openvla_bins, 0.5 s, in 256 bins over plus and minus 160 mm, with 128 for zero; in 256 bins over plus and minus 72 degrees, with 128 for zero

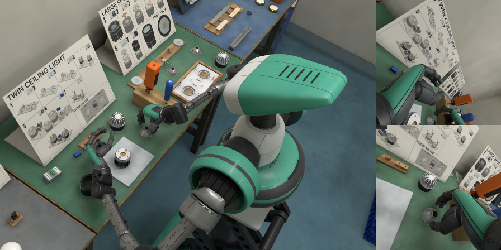R -160 5 1715, -24 57 79, -67 -68 29, 44, tips 15 17 125, 23 76 126, 6 76 125, -10 41 66, -21 39 59. L -282 27 1537, 45 -76 47, 89 36 -28, 18, tips 15 -30 124, 24 -63 125, 6 -63 125, -10 -40 66, -21 -39 60. Base. Camera 1384, 18 -62 -77

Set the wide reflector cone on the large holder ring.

126 133 134 128 128 128 111 128 130 128 128 126 128 128 126 128 128 128 128 128 128 128 128 128 128 128 128 128 47 128 128 128 128 128 128 128 128 128 128 128 128 128 128 128 128 128 128
